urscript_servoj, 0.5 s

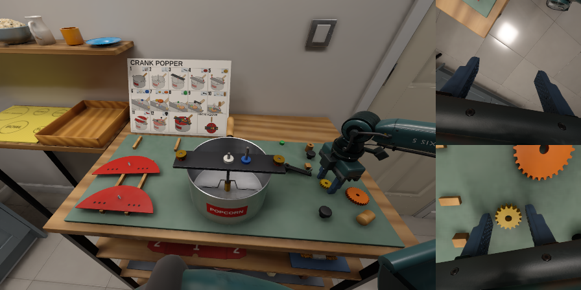R joints 107 82 -124 109 -93 74 123, 373 -424 862, -1 0 -100, -99 12 1, 47. L joints 138 77 -126 117 -76 95 -48, 364 360 1032, 0 -1 -100, -100 -8 0, 78. Torso joints 376. Base. Head -13 41. Camera 112 -19 1312, 74 -17 -65, -23 -97 0
servoj([1.8758, 1.4351, -2.1665, 1.9028, -1.6298, 1.2883, 2.1548]) # right
rq_move(147) # right
servoj([2.4110, 1.3465, -2.1985, 2.0454, -1.3268, 1.6626, -0.8334]) # left
rq_move(75) # left
set_torso([0.376])
set_base([0.000, 0.000, 0.0000])
set_head([-0.2291, 0.7080])

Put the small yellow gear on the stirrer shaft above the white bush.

rq_move(252) # right
set_base([0.000, 0.000, -0.0002])
set_head([-0.2266, 0.7080])
